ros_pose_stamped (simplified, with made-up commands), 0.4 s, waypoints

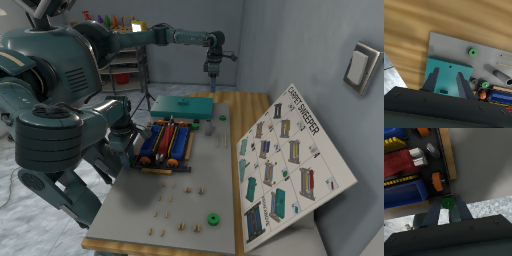R 273 -125 35, 0 1 -100, 0 -100 -1, 38. L 531 299 129, 0 0 -100, 1 -100 0, 42. Base. Camera 553 -662 543, -10 83 -55, 99 12 0
right_pose: {position: {x: 0.2732, y: -0.1253, z: 0.0349}, orientation: {x: -1.000, y: 0.000, z: 0.000, w: 0.003}}
right_gripper: {position: 0.0380}
left_pose: {position: {x: 0.5313, y: 0.2995, z: 0.1287}, orientation: {x: -1.000, y: -0.004, z: -0.001, w: 0.002}}
left_gripper: {position: 0.0424}
base: {forward: 0.0000, left: 0.0000, turn_left: 0.000}

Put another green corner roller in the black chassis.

right_pose: {position: {x: 0.2739, y: -0.1255, z: 0.0459}, orientation: {x: -1.000, y: 0.000, z: 0.000, w: 0.003}}
right_gripper: {position: 0.0423}
left_pose: {position: {x: 0.5372, y: 0.2902, z: 0.1287}, orientation: {x: -1.000, y: -0.004, z: -0.001, w: 0.002}}
